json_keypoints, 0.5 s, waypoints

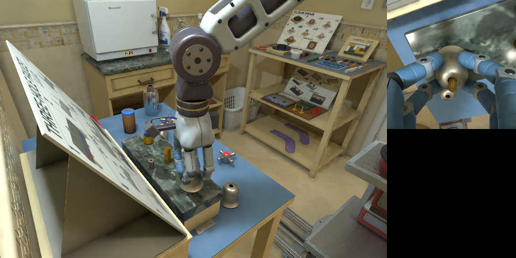R 813 -277 115, -1 0 -100, -26 -97 0, 16, tips 19 -16 146, 18 15 146, -18 18 146, -18 -16 146. Base. Camera 1054 41 467, -52 -68 -52, -81 59 3
{"arm": {"points": [814.5, -277.5, 234.7, 818.0, -260.2, 114.7, 808.7, -294.5, 114.8], "thumb": [18.7, -16.1, 145.8], "index": [18.4, 15.4, 145.8], "middle": [-18.4, 17.9, 146.1], "ring": [-18.4, -15.8, 146.1]}, "base": [0.0, 0.0, 0.000]}

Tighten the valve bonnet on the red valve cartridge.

{"arm": {"points": [813.6, -277.1, 235.5, 818.8, -268.8, 115.4, 806.6, -284.8, 115.5], "thumb": [18.6, -9.9, 143.7], "index": [18.4, 5.7, 142.0], "middle": [-18.4, 5.0, 141.1], "ring": [-18.4, -3.9, 141.8]}, "base": [0.0, 0.2, 0.000]}
